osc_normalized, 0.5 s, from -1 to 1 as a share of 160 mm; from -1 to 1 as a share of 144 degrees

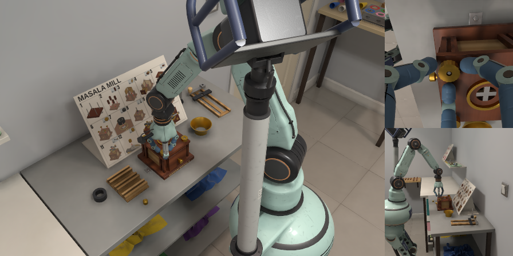R 366 123 119, 0 0 -100, 84 -54 1, 31, tips 0 -24 147, 20 12 147, -21 12 146. Base. Camera -315 669 1049, 51 -52 -68, -70 -72 2

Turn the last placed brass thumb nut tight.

[0.010, 0.005, 0.003, -0.002, 0.000, 0.436, 0.56, 0.000, 0.000, 0.000, 0.000, 0.000, 0.000, 0.000, 0.000, 0.000, 0.000, 0.000, 0.000]
